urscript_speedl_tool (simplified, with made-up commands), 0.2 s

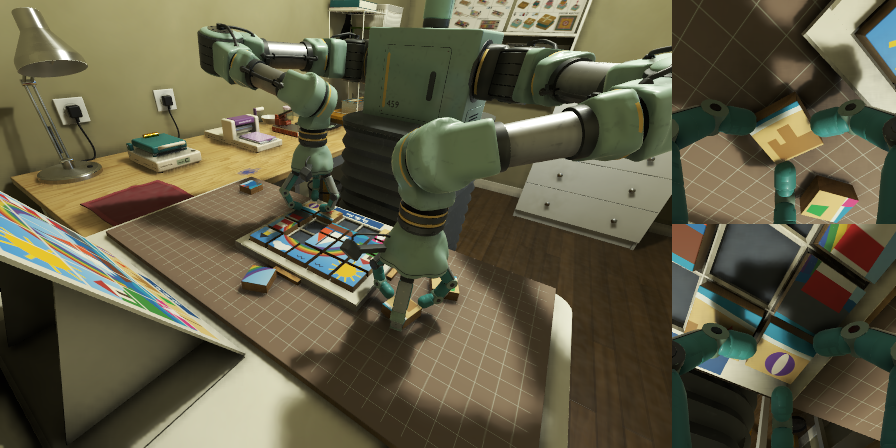R -43 336 636, -1 100 0, -82 -1 57, 49, tips 0 -31 134, 30 15 134, -30 15 134. L 118 349 337, 0 100 -1, -62 1 79, 46, tips 0 30 133, 28 -15 134, -28 -15 134. Base. Camera 377, 2 52 86, 100 -4 0

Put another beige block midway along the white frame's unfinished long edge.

right: speedl(in_tool([0.002, 0.003, -0.065, 0.00, 0.00, 0.00]), a=5)
right: rq_move(146)
right: set_thumb([0.000, -0.031, 0.035])
right: set_index([0.012, 0.006, 0.016])
right: set_middle([-0.012, 0.006, 0.016])
left: speedl(in_tool([0.000, 0.000, 0.000, 0.00, 0.00, 0.00]), a=5)
left: rq_move(171)
left: set_thumb([0.000, 0.000, 0.000])
left: set_index([0.010, -0.004, 0.000])
left: set_middle([-0.011, -0.004, -0.001])
set_base([0.000, 0.000, 0.00])
